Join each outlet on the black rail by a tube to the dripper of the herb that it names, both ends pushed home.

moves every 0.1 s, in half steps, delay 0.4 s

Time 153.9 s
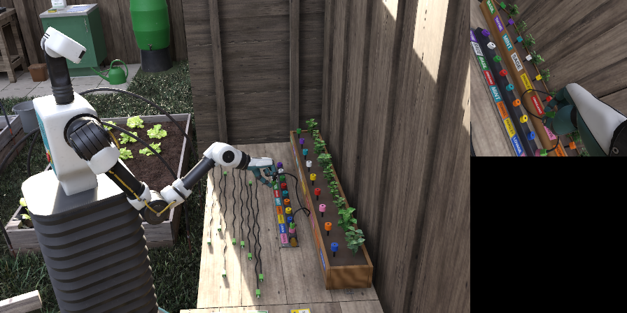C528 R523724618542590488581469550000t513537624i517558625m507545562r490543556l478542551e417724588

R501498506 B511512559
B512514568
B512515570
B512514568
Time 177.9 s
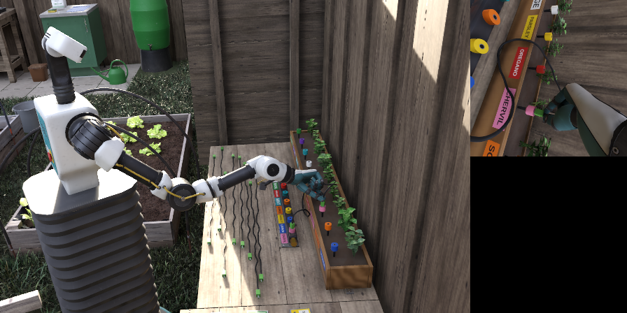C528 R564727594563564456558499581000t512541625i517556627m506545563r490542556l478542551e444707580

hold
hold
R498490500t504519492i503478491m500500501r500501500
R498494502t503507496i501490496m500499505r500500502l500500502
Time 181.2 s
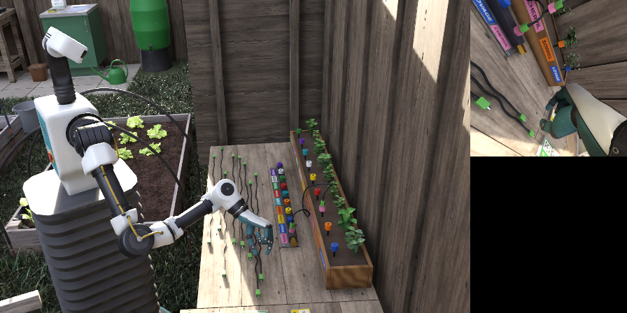C528 R508746541500585447600500500010t515529624i515565625m506544574r490540566l479539559e412715530

hold
hold
hold
hold
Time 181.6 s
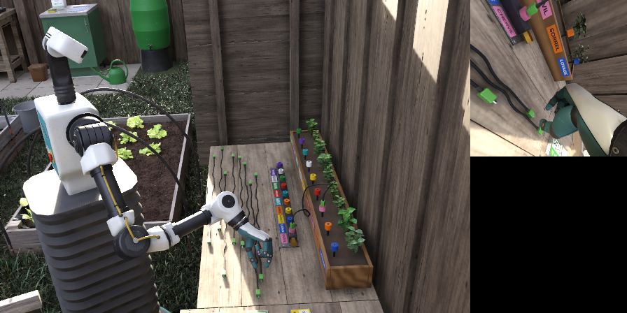C528 R507751539500585447600500500010t515529624i515565625m506544574r490540566l479539559e411715530

R502498502
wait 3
R499514504
R501532506500502500500
R501542504
R504538501
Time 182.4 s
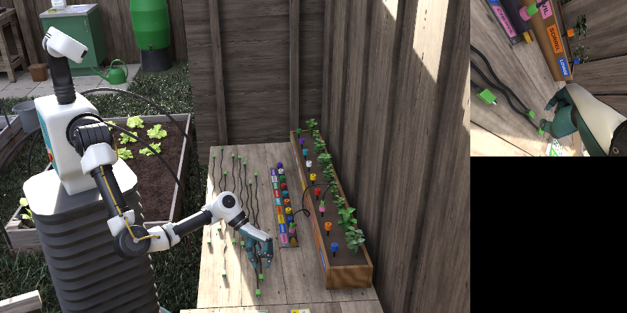C528 R508751539500585447600500500010t515529624i515565625m506544574r490540566l479539559e411715530

R506528499
R508516500
R510506500
R510502500
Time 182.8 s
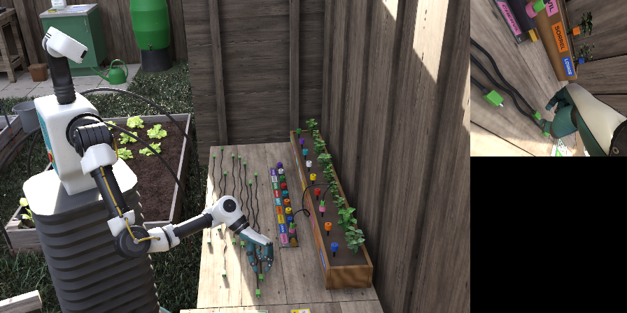C528 R508758540499585447600500499010t515529624i515565625m506544574r490540566l479539559e410719535

hold
hold
hold
R500500500t500505500i500497500
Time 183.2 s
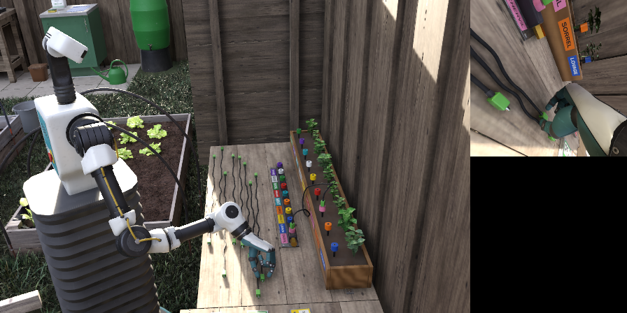C528 R510762539499585447600500499011t515529624i515565625m506544574r490540566l479539559e411720537

R500500498
Rt501505500i500497500
Rt501506500i500496501
Rt501506500
Rt501507500i500495500
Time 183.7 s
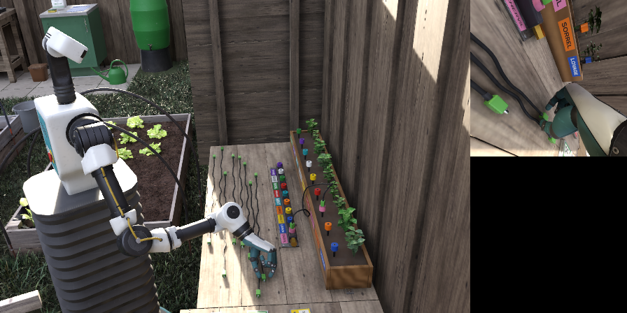C528 R511762539499585447600500499009t514529625i516564625m506544574r490540566l479539559e411720537

Rt502508499i501493499
R500496500t502508498i501492498
R500478500t503520493i503482493m500500498r500500498l500500499
R500452502t504529488i505472488m500500497r500500497l500500497
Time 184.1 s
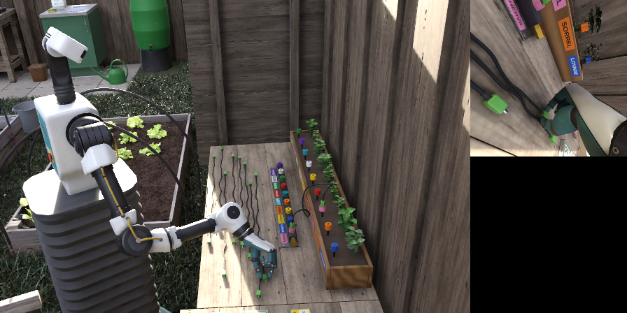C528 R511762539499585447600500499004t513533625i516560626m506544574r490540566l479539559e411719537

R502420502500502498500t504532486i506470485m500500497r500500497
R504400503505504497500m500500497r500500497l501501498
R512402500514512491500m500500497r500500497l501501498
R521416498521518486500m500500497l501501498
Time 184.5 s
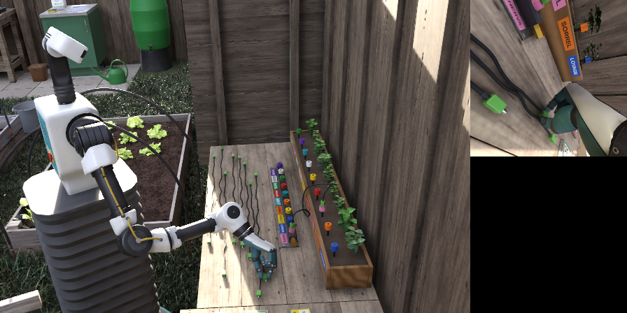C528 R511759539499585447600500499000t514536625i516558626m506544573r490540565l479539558e412718535

R527436497526522485500t506531486m500500497r500500497l500500498
R529446498528524483500
R529452498528524483500m500500497r500501497l500500498
R529452500528524483500
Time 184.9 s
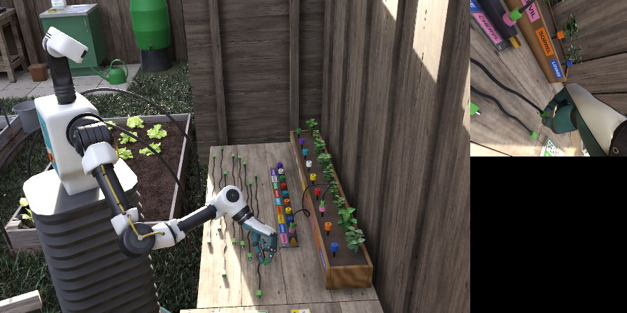C528 R513742539500588453600496493000t512536625i516557626m507544569r490540561l479540555e418709526

R527454499528524481500m500500497l500501498
R527454497528524481500
R525460497528522483500m500501498r500501499l500501499
R527462497528522483500
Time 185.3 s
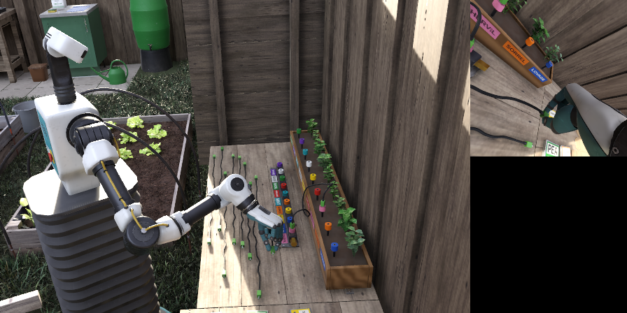C528 R519732539504595470596488475000t512536625i516557626m507544566r490540558l478541553e423701521

R527468497528522483500
R527470499528524481500t507531486r499501499
R525474499526524481500
R525476499526522483500
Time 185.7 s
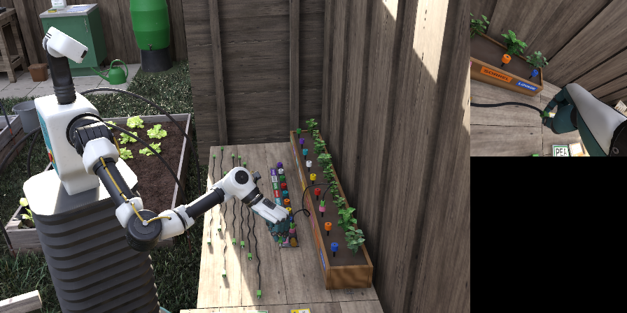C528 R525723539513599489589483457000t512536625i516557626m507545563r490541557l478542551e426694517

R527480497528522483500
R527482497528524481500
R525488499528524481500
R524492501528522483500
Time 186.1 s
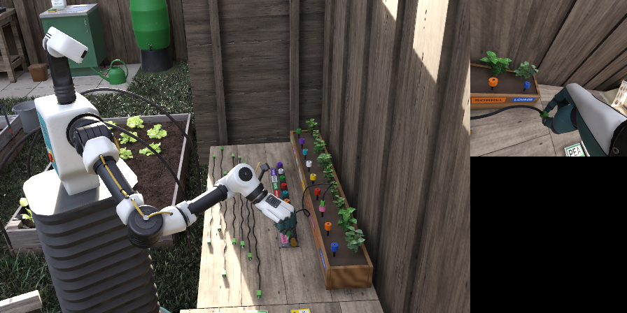C528 R531718539525597505578483440000t512536625i516557626m507545563r490542556l478542551e428690516

R525494499528522483500
R525494499528524483500
R525496499526524481500
R531496500526524481500
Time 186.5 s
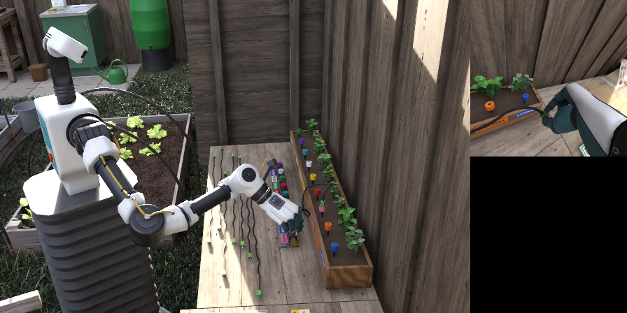C528 R537716539538591519565488425000t512536625i516557626m507545563r489542556l478542551e429691517

R545504501526522483500
R565510501524520484500
R582522501514512491500
R587532502507506495500
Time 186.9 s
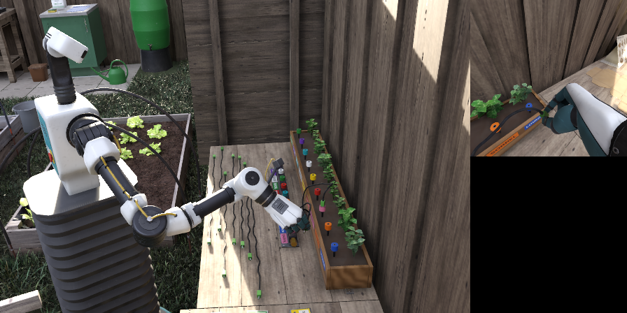C528 R543715539552580528551497414000t512536625i516557626m507545563r489542556l478542551e430696522

R567540504
R534542505498500500500
R508528500
R498508500
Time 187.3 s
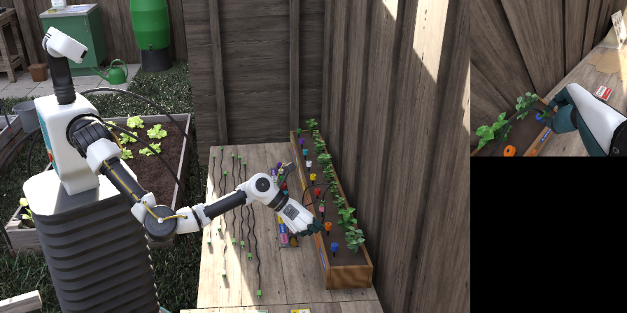C528 R558718538562571533541506409000t512536625i516557626m507545563r489542556l478542551e440701541

R496496499
hold
Rt508531486r500501500
hold
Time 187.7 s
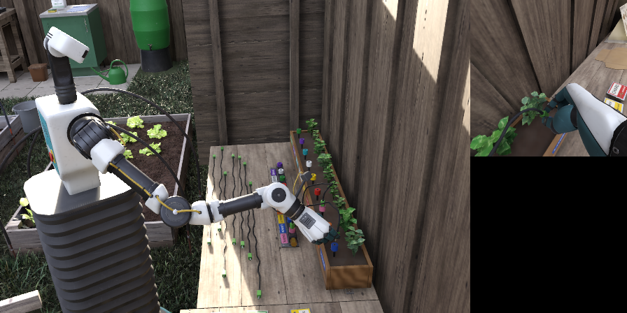C528 R565725539562571533541506409000t512536625i516557626m507545563r489542556l478542551e444701548

hold
R494496499
hold
hold
